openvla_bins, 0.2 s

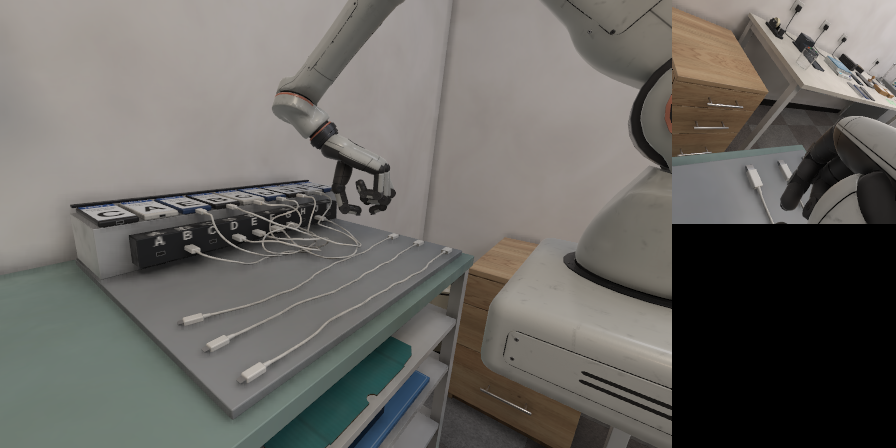R 69 -19 754, 7 96 26, 100 -7 0, 4, tips 24 48 155, 25 86 157, 9 62 105, -14 57 94, -30 55 84. Base. Camera 254, 5 -96 -27

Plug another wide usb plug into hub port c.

139 131 126 127 155 134 7 128 128 128 128 128 128 128 128 128 128 128 128 128 128 128 128 128 128
